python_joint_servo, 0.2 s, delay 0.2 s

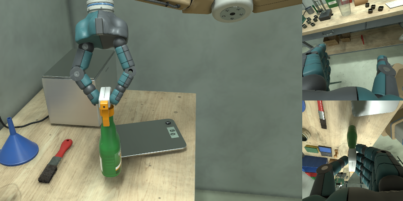R joints 40 60 51 -107 100 16, 579 -570 256, 21 36 -91, -85 53 1, 18, tips 0 -25 180, 43 20 183, 14 20 183, -14 20 183, -43 20 183. L joints 5 37 94 72 -57 32, 576 310 114, 59 -53 -61, -74 -65 -17, 156, tips 0 97 180, 43 -93 183, 14 -93 183, -14 -93 183, -43 -93 183. Torso joints 689. Camera 871 -14 573, -53 -70 -48, -80 61 -1
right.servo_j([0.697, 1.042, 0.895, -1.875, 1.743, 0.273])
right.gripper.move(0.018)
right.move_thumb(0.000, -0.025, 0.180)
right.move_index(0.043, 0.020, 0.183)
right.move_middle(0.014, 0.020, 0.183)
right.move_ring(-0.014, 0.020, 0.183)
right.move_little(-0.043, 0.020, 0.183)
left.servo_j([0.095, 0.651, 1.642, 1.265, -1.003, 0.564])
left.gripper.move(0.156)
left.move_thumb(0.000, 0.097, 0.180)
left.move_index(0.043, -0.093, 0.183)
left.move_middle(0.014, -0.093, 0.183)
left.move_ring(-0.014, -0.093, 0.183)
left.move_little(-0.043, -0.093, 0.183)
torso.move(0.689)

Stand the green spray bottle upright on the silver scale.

right.servo_j([0.543, 1.193, 0.944, -1.685, 1.782, 0.184])
right.gripper.move(0.003)
right.move_thumb(0.000, -0.005, 0.173)
right.move_index(0.043, 0.011, 0.181)
right.move_middle(0.014, 0.012, 0.181)
right.move_ring(-0.014, 0.012, 0.181)
right.move_little(-0.043, 0.012, 0.181)
left.servo_j([0.097, 0.650, 1.639, 1.265, -1.003, 0.563])
